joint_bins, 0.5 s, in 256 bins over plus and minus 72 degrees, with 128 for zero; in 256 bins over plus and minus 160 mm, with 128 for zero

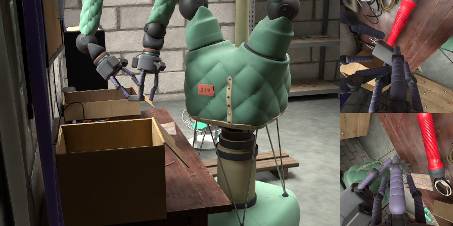R joints 36 29 16 107 17 51 -86, 353 -258 227, -16 68 -71, 56 -53 -64, 60. L joints -58 50 23 100 -68 30 31, 333 -217 210, 34 0 -94, -94 0 -34, 42. Torso joints 102. Camera 1621 764 639, -79 -54 -29, -55 83 -2

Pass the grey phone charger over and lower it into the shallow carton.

128 129 129 128 128 127 128 74 128 128 128 128 128 128 128 75 128
